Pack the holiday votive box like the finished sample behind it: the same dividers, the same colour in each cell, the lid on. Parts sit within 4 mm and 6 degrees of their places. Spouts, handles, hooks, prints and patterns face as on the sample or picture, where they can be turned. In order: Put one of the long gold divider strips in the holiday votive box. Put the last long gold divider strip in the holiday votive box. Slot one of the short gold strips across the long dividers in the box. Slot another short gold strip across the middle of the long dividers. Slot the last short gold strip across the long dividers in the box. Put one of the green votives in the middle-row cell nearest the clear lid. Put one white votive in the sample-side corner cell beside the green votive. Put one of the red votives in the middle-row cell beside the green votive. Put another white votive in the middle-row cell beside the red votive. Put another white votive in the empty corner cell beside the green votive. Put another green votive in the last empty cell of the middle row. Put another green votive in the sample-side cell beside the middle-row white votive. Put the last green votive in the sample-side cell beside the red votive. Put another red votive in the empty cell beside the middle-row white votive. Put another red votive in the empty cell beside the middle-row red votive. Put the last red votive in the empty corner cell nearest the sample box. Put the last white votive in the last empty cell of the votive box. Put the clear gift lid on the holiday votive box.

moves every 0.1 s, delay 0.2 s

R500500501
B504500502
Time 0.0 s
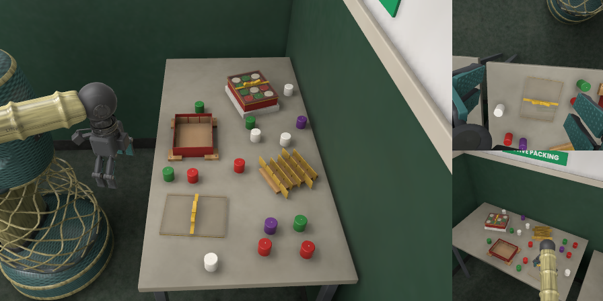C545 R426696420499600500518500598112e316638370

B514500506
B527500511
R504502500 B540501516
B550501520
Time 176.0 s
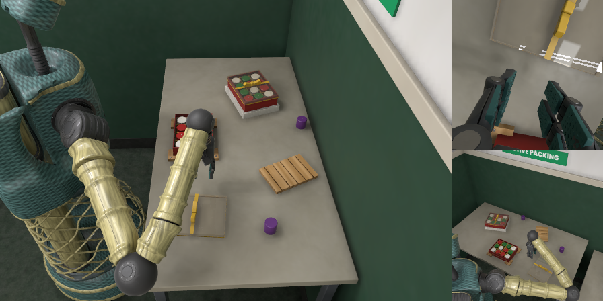C545 R479756470500600502400500502044e438748371

R487505451e438500481
R487508456499501500500e438492483
R490510467e449484487
R495512482e465480490
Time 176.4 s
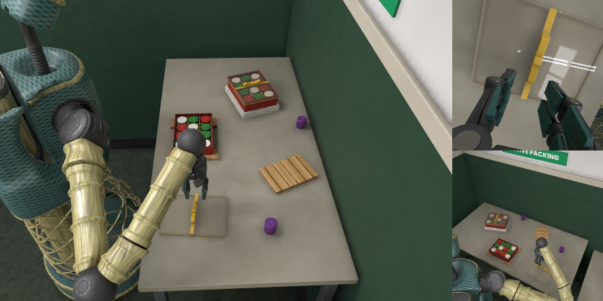C545 R474758448500600501400500504044e411752362

R499511493e482483494
hold
hold
hold
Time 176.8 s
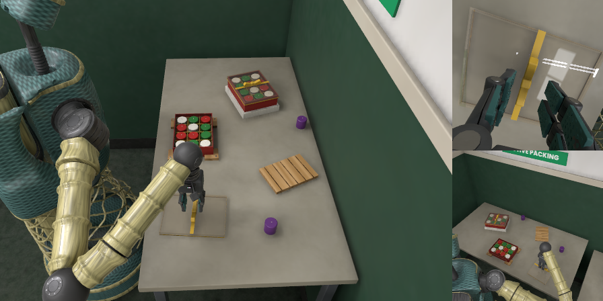C545 R472762441500600500400500505044e395745357

hold
R501510502e496489498
R502520503500501500500e490479495
R501522502e490475496
R500518502e491476496
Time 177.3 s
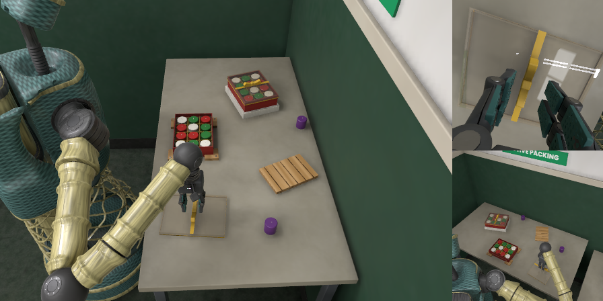C545 R472764441500600500400500505044e394743357

R500510501e495485498
R499503500
hold
R499500500500500500460
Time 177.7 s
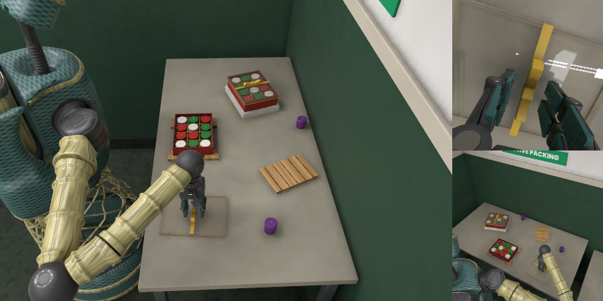C545 R473772442500600500400500506044e391733355

R500500500500500500460
R500500500500500500460
hold
hold
R500500501500500499464
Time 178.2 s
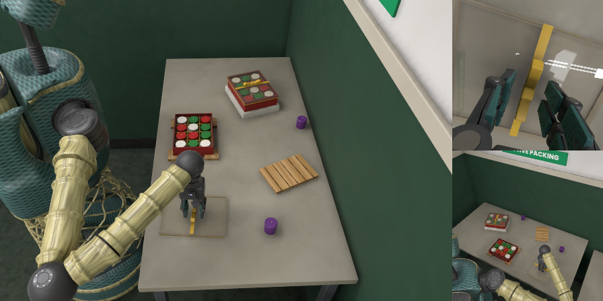C545 R473772441500600500400500506044e391733355

hold
hold
R500498500
R500489501
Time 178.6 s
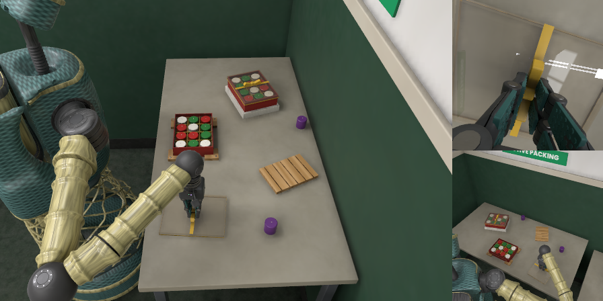C545 R473772441500600500400500506015e391733355

R501478505500502500500e508487499
R504471516500507500500e523476501
R507470528500512501500e539480503
R510477537500515501500
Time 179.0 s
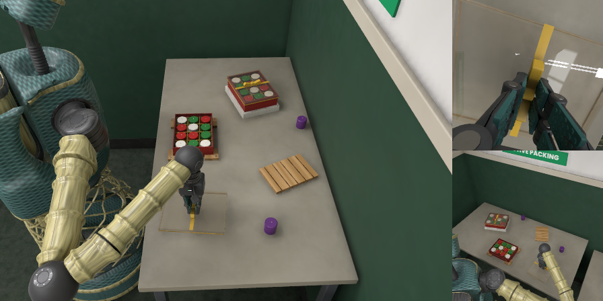C545 R473767442501600500400501507015e392731355

R511485541500517500500
R511491544500518500500
R511494544500518500500
R510496544501518500500
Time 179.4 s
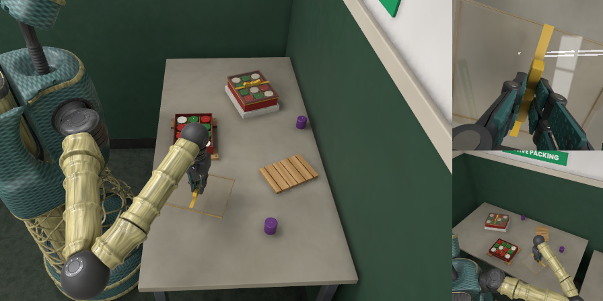C545 R477757459500600500405500531015e413725358

R508496543501518500500
R505496543501519500500
R503496543500519500500
R501496543500518500500
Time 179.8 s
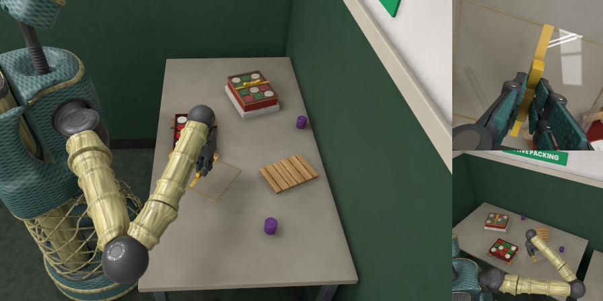C545 R481755478500600500417500556015e436721366

R498496543501518500500
R495496542501519500500
R492496542500519500500
R490496542500518500500
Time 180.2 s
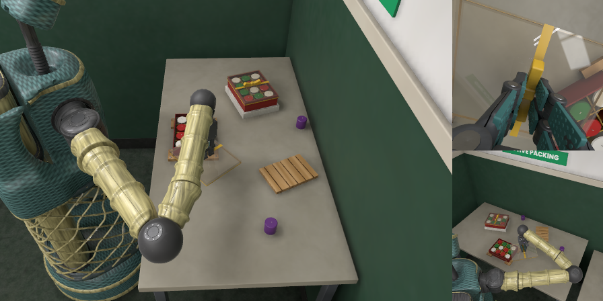C545 R481754494500600500433500574015e457719379

R488496542501518500500
R485497542501518500500
R483497542501518500500
R483498542501518500500
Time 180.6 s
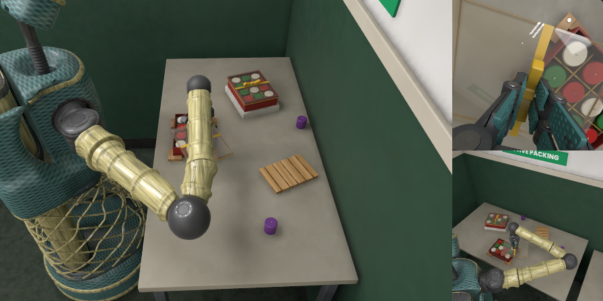C545 R476752515500600500459500591015e475716394

R483499541501519500500e531494545
R485503536500517500500e527497540
R488508530500513500500e521499534
R493510519501508500500e512502520
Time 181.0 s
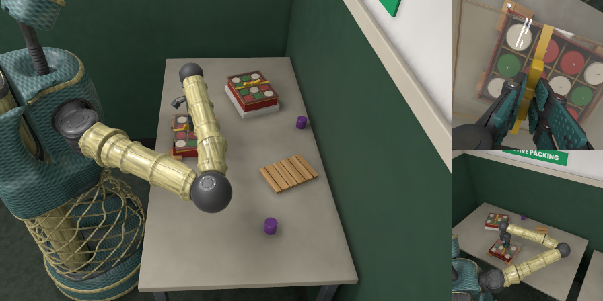C545 R469752533500600500486500599015e490713413

R497510508
R499507501
hold
hold
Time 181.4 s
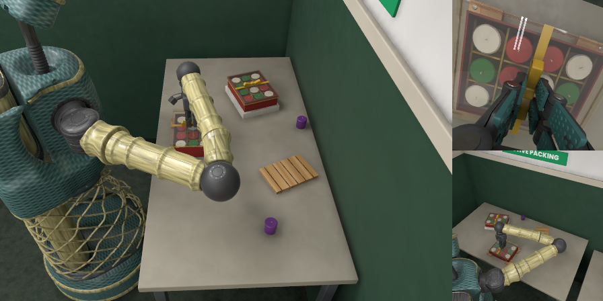C545 R466756539500600500496500600015e496713423

hold
hold
R502500500
R504501500
R503502500
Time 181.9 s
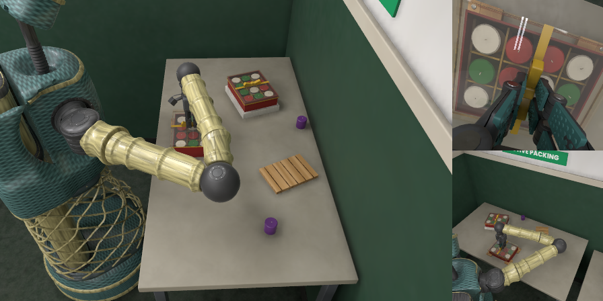C545 R466756539500600500495500600015e495713423

R500503500
R499504500
R499504500
R500504501
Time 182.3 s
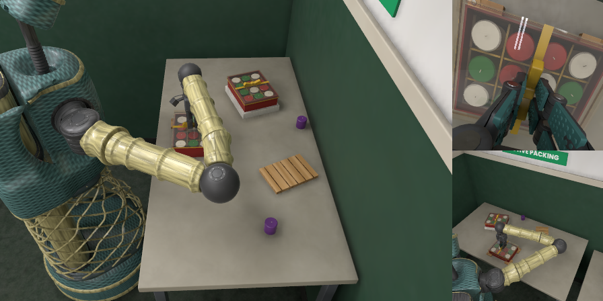C545 R468757539500600500495500600015e495714423

R500504501
R500504501
R499504500
R499504500
